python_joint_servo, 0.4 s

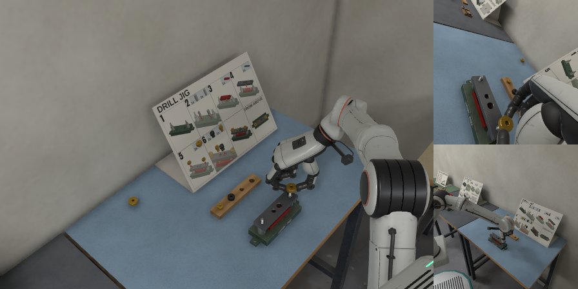R joints 32 31 85 14 85 -131, 614 -188 82, -2 1 -100, 50 87 0, 11, tips 25 43 154, 25 87 156, 9 64 90, -14 60 80, -31 60 72. Torso joints 472. Base. Camera -98 388 1082, 67 -32 -67, -47 -88 -4
arm.servo_j([0.553, 0.536, 1.484, 0.251, 1.486, -2.289])
arm.gripper.move(0.011)
arm.move_thumb(0.025, 0.043, 0.154)
arm.move_index(0.025, 0.087, 0.156)
arm.move_middle(0.009, 0.064, 0.090)
arm.move_ring(-0.014, 0.060, 0.080)
arm.move_little(-0.031, 0.060, 0.072)
torso.move(0.472)
base.move(0.000, 0.000, 0.000)

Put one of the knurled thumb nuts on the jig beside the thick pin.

arm.servo_j([0.552, 0.556, 1.488, 0.264, 1.465, -2.277])
arm.gripper.move(0.000)
arm.move_thumb(0.026, 0.057, 0.149)
arm.move_index(0.027, 0.074, 0.150)
arm.move_ring(-0.014, 0.061, 0.079)
arm.move_little(-0.030, 0.059, 0.072)
